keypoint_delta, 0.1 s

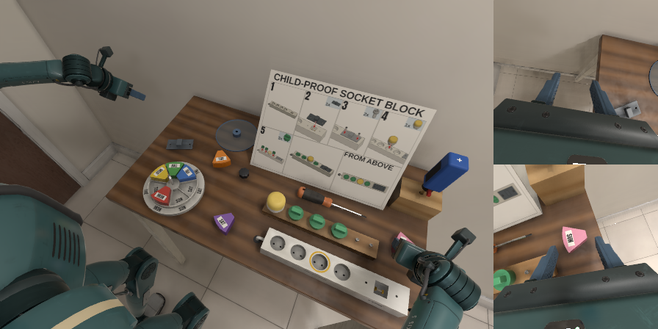R 394 626 183, 32 80 50, 85 -2 -52, 66. L -386 568 694, 29 80 52, 88 -1 -48, 54. Base. Camera 692, -1 82 57, 100 1 0

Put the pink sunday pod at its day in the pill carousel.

R501501502500501500500501501 B500500500
